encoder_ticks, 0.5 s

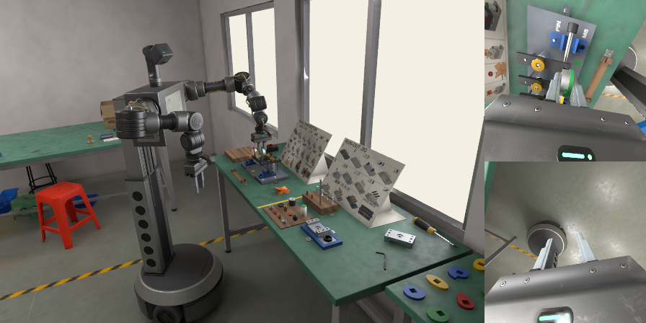R joints 115 71 -120 131 -80 2 -22, 364 -433 217, 0 0 -100, -17 -98 0, 41. L joints 98 18 -117 89 -65 8 -79, 557 170 151, 0 0 -100, -86 -50 0, 18. Torso joints 808. Base. Camera 802 -1638 810, -19 91 -36, 98 17 -7
3355,2851,682,3534,1139,2071,1799,41,3160,2253,712,3060,1308,2138,1150,18,808,0,0,2048

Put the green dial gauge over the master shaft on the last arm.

3355,2851,682,3534,1139,2071,1799,41,3132,2250,703,3045,1325,2119,1141,0,808,0,0,2048
